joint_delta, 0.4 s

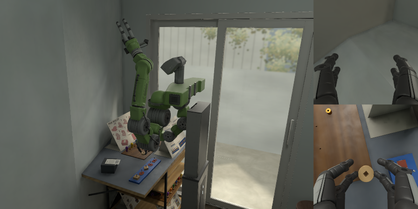R joints 2 -14 45 62 18 -119 -129, 442 -303 69, -9 -38 -92, -97 24 -1, 56, tips 18 -36 147, 18 35 147, -18 27 150, -18 -26 150. L joints 85 44 87 66 -99 51 -135, 264 286 1100, 66 -31 68, 26 -76 -60, 126, tips 18 74 147, 18 -74 147, -18 -74 147, -18 74 147. Torso joints 826. Base. Camera -486 1486 1099, 40 -87 -28, -91 -42 2

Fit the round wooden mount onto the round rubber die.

R402310692506697283953501t500501500i500500500m500487497r500513497 L497500500499497502499500i500500500m500500500r500500500 B500500500
